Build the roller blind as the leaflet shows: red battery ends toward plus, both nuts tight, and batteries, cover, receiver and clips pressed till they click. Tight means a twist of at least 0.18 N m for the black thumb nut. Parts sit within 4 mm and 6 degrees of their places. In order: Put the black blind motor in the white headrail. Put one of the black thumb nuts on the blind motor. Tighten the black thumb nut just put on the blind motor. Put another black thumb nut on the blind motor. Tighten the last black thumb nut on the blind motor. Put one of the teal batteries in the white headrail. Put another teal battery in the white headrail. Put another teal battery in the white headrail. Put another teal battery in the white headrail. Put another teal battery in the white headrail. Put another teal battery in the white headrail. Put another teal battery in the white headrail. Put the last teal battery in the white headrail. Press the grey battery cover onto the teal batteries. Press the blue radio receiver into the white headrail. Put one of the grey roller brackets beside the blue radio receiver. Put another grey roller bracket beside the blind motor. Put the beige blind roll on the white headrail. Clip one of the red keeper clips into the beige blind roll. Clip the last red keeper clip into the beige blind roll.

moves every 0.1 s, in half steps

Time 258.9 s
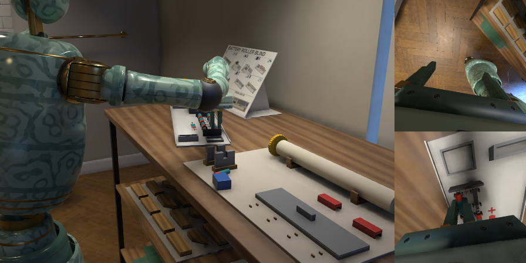C517 R516604599500600501401500488012e507557526 L343580647500600500581500441110e275541627

R499516497
R501518498
hold
hold
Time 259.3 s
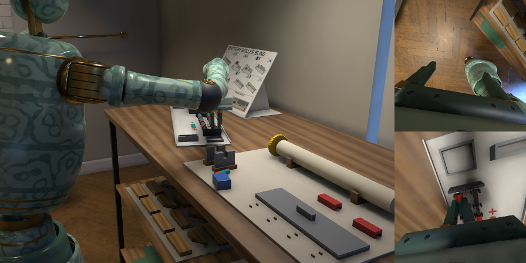C517 R516606599500600501401501488012e507557526 L343580646500600500581500441110e275541627

R501502498
R501494498
hold
hold
R501494498
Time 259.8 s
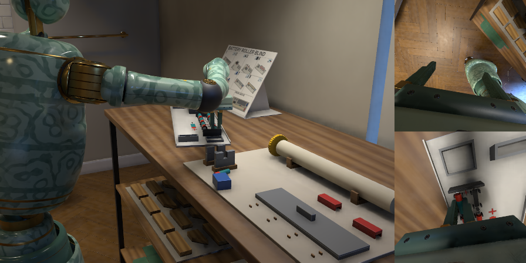C517 R516606599500600500401500488012e507557526 L343580647500600500581500441110e275541627

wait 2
R501496498
R501498498500502500511
hold
R499498497500500500500
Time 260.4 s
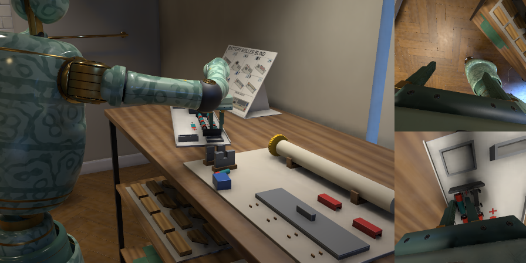C517 R516605599500600500401500489023e507557526 L343580647500600500581500441110e275541627

hold
R498496499
R500478500
R499456493500496500500
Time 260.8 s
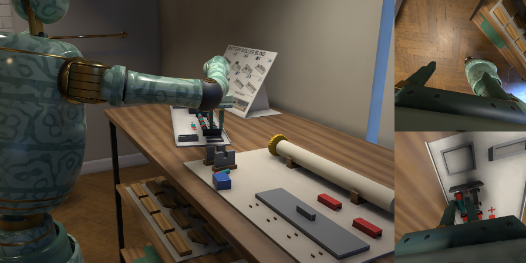C517 R516602599500600501401500489023e507556526 L343580647500600500581500441110e275541627

R500448462500476500500
R501454423500454500496
R502464387500434500500
R501472368500420500500
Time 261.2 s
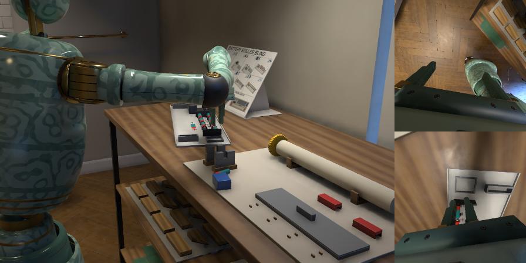C517 R517594581501600501411501454019e510550512 L343580647500600500581500441110e275541627

R502478358499412502500
R501482355497410501500
R500486352497410501500
R500488352497410501500
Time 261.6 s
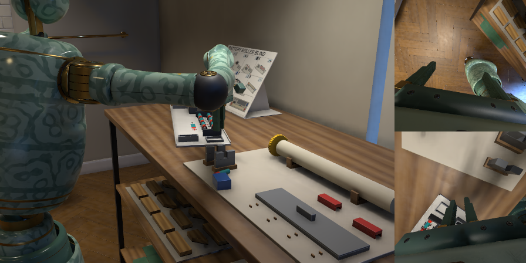C517 R517590552501600501457501410019e508545483 L343580647500600500581500441110e275541627

R500490352497410501500
R501494355497410501500
R501496355499410502500
R501498360499414502500e412482393
